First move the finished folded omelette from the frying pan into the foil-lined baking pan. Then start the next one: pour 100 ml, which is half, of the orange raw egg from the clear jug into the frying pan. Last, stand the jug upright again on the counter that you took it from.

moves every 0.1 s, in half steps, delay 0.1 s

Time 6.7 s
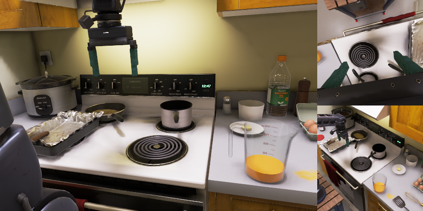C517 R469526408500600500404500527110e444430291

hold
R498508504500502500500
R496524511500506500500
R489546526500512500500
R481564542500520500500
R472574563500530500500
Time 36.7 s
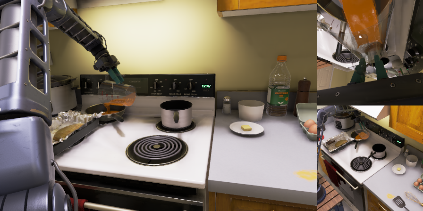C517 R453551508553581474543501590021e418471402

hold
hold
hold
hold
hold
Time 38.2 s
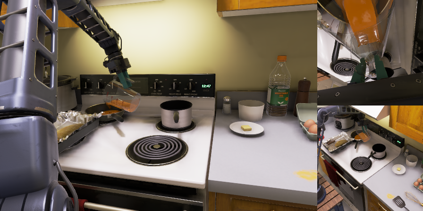C517 R463557503529595485543501590021e431460394

R534520482520500540500
R522512489515500526500
hold
hold
hold
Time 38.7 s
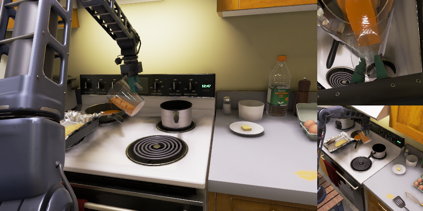C517 R470561500505600497543501591021e444454388

hold
hold
hold
hold
hold
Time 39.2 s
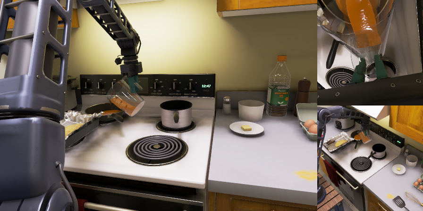C517 R470561500505600497542500591021e444454388

hold
hold
hold
hold
hold
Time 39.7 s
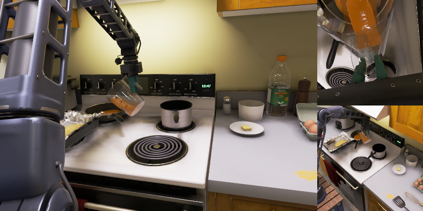C517 R470561500505600497542500591021e444454388

hold
hold
hold
hold
hold
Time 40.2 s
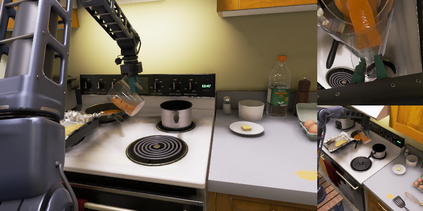C517 R470561500505600497542500591021e444454388

hold
R505496496503500508500
R512496493507502512500
R526494488511502522500
R532492483515500526500
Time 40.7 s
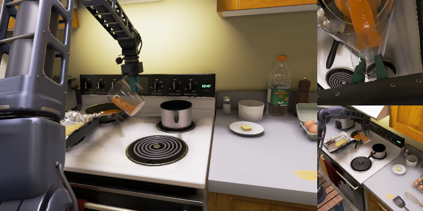C517 R471561499502600499543500590021e445454387

R544488479518500534500
R551486475519500538500
R557482473518500541500
R559478471519500543500
R559474471518492541500
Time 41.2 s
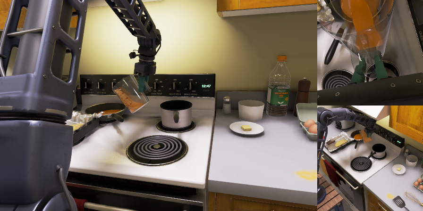C517 R480559495477597511543500590021e459449380

R557472470519484538500
R553470468515476536500
R551470467512472533500
R547472463509468533500
R542474456507466530500
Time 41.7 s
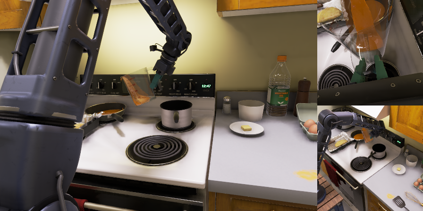C517 R492553488448584517531500595021e475449376

R535476447506464528500
R526478438503462525500
R517482432502460523500
R510486430501458522500
R504490428499458518500
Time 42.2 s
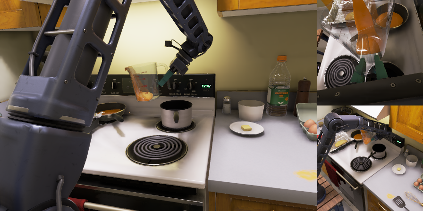C517 R500548476430571502503500600021e486452376

R498492427498456514500
R494496428496454508500
R494498428498454504500
R495498429498454501500
R495498429498454501500
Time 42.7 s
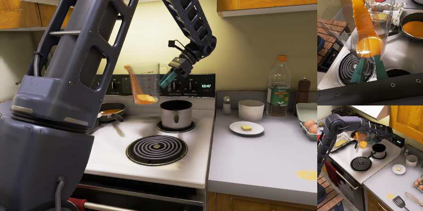C517 R500547460427565477470499595021e489453375

R497498432498454501500
R498500434498454501500
R501500434498454501500
R504502435498454501500
R509502436497454500500
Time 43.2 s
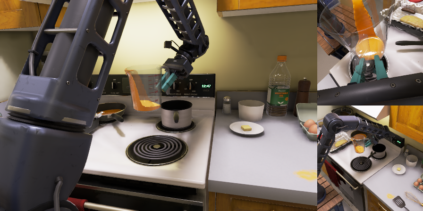C517 R499547445439564454439499579021e487451373

R515502439499452498500
R519504438499452498500
R523504440500454500500
R527506443498454501500
R531508447497454500500
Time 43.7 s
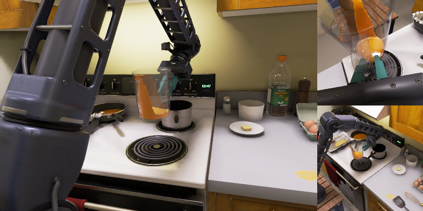C517 R503548432460565435415499552021e484448369

R535510449497452500500
R537510450499454498500
R541510452499454498500
R545510457499454498500
R549512461497452500500
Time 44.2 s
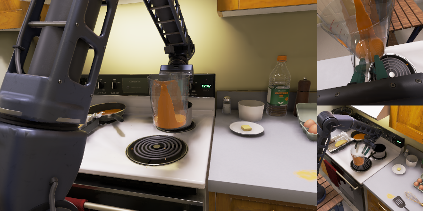C517 R511551420485565426402499520021e482445365

R550512463497454500500
R554512465499454498500
R557512465499454498500
R558514467499452498500
R560514470499452498500
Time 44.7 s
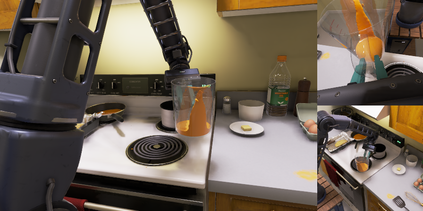C517 R522554412512565425401499484021e480443360

R560516473499454498500
R563518473499454498500
R565520474499454498500e500490470
R562520476500456500500
R542514483500468500500
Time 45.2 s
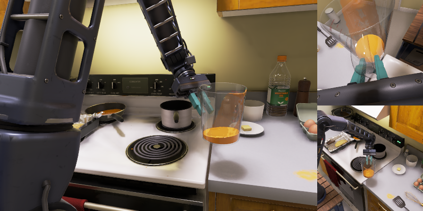C517 R536558405537565434413499451021e479440354

R521506492
hold
hold
R500498500498500497500
hold
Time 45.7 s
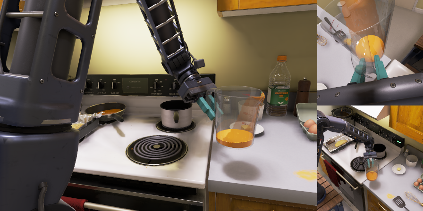C517 R541560403546565440421499439021e479439351

hold
R503500498499498498500
R523512490499484498500
R546526481499468498500
R561542475500458500500
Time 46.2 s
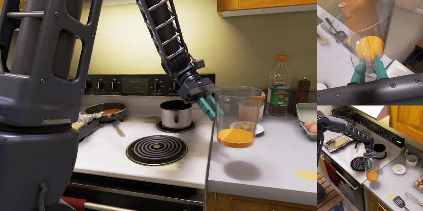C517 R542561403548564440422500437021e479439351

R566552471500456500500
R561568472500460500500
R553578473499464498500
R537576480499476498500
R524566485
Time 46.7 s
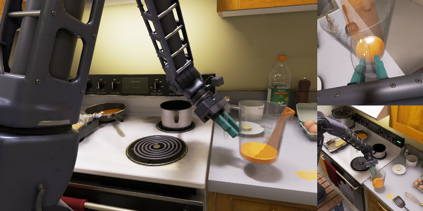C517 R556573397564565458445500416021e482439350

R511552492
R505538496
R500520497
R500508497
hold
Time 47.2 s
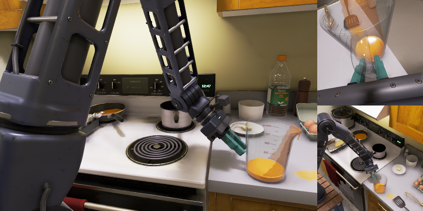C517 R559585395566564462450500413021e487443356

hold
R500500500
R500500500501500502528
hold
hold
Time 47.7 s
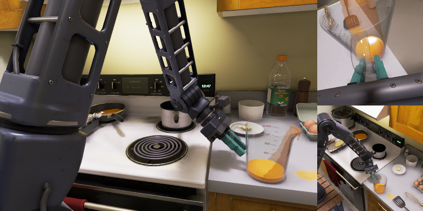C517 R559585395566564461450500414021e487443356

hold
R500500500
hold
R495496504500500500530
R484484509
